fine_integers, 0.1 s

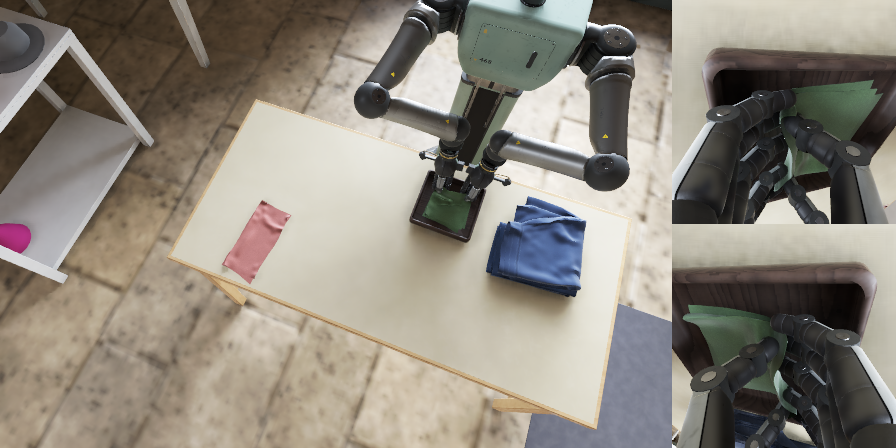R 371 -47 36, 28 10 -95, -96 2 -28, 2, tips 0 -14 144, 23 -2 144, 0 6 147, -23 -2 146. L 369 53 36, 29 -10 -95, 96 2 29, 0, tips 0 9 144, 23 1 144, 0 -9 148, -23 2 146. Base. Camera 1149 -75 1443, -34 -17 -93, -38 92 -3
37101,-4666,3620,-20196,20243,-1886,151,0,-1358,14384,2303,-154,14385,0,563,14715,-2303,-237,14574,36911,5281,3583,20097,20271,1861,0,0,914,14397,2303,76,14381,0,-855,14789,-2303,247,14568,0,0,0

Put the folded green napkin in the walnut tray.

37113,-4657,3642,-20191,20248,-1885,0,0,-424,13984,2303,-204,14380,0,-242,14392,-2303,-630,14384,36942,5296,3605,20136,20265,1829,0,0,-63,13918,2303,106,14365,0,159,14416,-2303,666,14315,-5,-5,0
